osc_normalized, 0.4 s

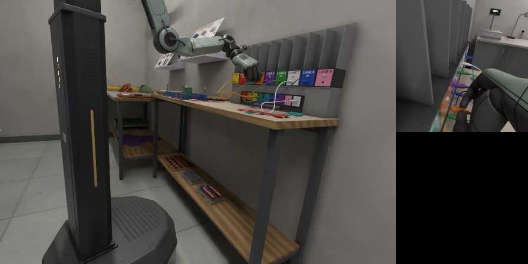R 628 -281 980, 43 -17 -89, -36 -93 0, 0, tips 22 41 129, 25 66 131, 8 54 77, -13 51 69. Base. Camera -310 -827 934, 69 69 -23, 72 -69 7

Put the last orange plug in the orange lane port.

[0.025, -0.008, 0.007, 0.000, 0.000, 0.000, 1.00, 0.000, 0.000, 0.000, 0.000, 0.000, 0.000, 0.000, 0.000, 0.000, 0.000, 0.000, 0.000, 0.000, 0.000, 0.000]
